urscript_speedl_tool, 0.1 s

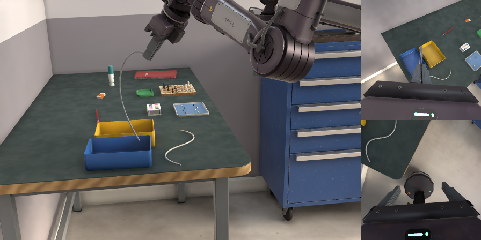R 249 270 1308, 0 100 0, 75 0 66, 110. L -89 200 1204, -53 77 34, 52 -2 86, 3. Camera 505, -1 30 95, 100 4 0

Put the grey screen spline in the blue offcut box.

speedl(in_tool([0.000, 0.000, 0.000, 0.00, 0.00, 0.00]), a=5) # right
rq_move(0) # right
speedl(in_tool([-0.087, -0.001, 0.129, -0.05, -0.16, -0.20]), a=5) # left
rq_move(255) # left
